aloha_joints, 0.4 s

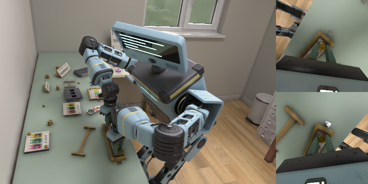R joints 147 27 -119 135 -84 63 162, 339 -104 48, -1 0 -100, -88 -47 1, 23. L joints 136 33 -107 127 -86 75 -162, 384 108 51, 0 0 -100, 96 27 0, 23. Torso joints 341. Base. Camera 754 797 803, -48 -73 -48, -86 49 10
[2.365, 0.569, -1.875, 2.215, -1.510, 1.311, -2.829, 0.21, 2.569, 0.472, -2.072, 2.348, -1.461, 1.096, 2.830, 0.21, 0.341, 0.000, 0.000, 0.000]

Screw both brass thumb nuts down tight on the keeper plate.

[2.361, 0.569, -1.874, 2.214, -1.513, 1.312, -2.878, 0.17, 2.571, 0.470, -2.073, 2.347, -1.460, 1.096, 2.878, 0.16, 0.341, 0.000, 0.000, 0.000]
